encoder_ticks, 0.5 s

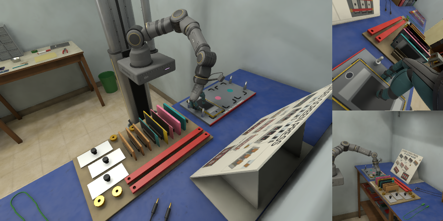R joints 130 -73 113 84 48 59 75, 553 17 811, 8 26 -96, -1 -97 -26, 27, tips 9 8 104, 20 48 107, 5 47 107. Torso joints 523. Base. Camera 945 -419 1288, -64 41 -64, 60 80 -9
3526,1222,3330,3000,2594,2721,2901,27,9,8,104,20,48,107,5,47,107,523,0,0,2048

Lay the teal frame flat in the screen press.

3526,1228,3324,3001,2591,2727,2896,29,11,11,104,20,51,106,5,50,106,523,0,0,2048
